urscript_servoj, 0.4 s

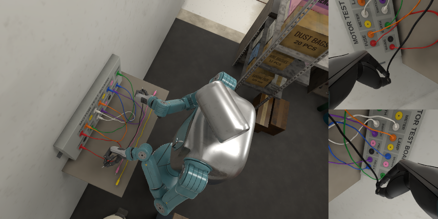R joints 18 3 -46 122 -48 -100 -17, 429 -154 215, 30 -78 -54, 93 37 -1, 2, tips 14 32 125, 17 54 126, 6 44 64. L joints 5 23 -27 133 -32 -85 -16, 425 291 190, 33 77 -54, -92 39 -1, 1, tips 15 -34 125, 16 -57 126, 6 -45 64. Torso joints 419. Base. Camera 225 421 1346, 3 -42 -91, -92 -37 14
servoj([0.3147, 0.0574, -0.8099, 2.1240, -0.8419, -1.7512, -0.2970]) # right
rq_move(250) # right
set_thumb([0.014, 0.032, 0.125]) # right
set_index([0.017, 0.054, 0.126]) # right
set_middle([0.006, 0.044, 0.064]) # right
servoj([0.0792, 0.4061, -0.4708, 2.3236, -0.5504, -1.4917, -0.2776]) # left
rq_move(251) # left
set_thumb([0.015, -0.034, 0.125]) # left
set_index([0.016, -0.057, 0.126]) # left
set_middle([0.006, -0.045, 0.064]) # left
set_torso([0.419])
set_base([0.000, 0.000, 0.0000])

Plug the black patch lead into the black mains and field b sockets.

servoj([0.4374, 0.1971, -0.7876, 2.0929, -0.4588, -1.5411, -0.3363]) # right
rq_move(255) # right
set_thumb([0.015, 0.046, 0.121]) # right
set_index([0.019, 0.039, 0.122]) # right
set_middle([0.006, 0.045, 0.064]) # right
servoj([0.1810, 0.4931, -0.4767, 2.2465, -0.2432, -1.2793, -0.3887]) # left
rq_move(255) # left
set_thumb([0.016, -0.048, 0.121]) # left
set_index([0.018, -0.044, 0.122]) # left
set_middle([0.006, -0.045, 0.063]) # left
set_base([0.000, 0.000, -0.0004])
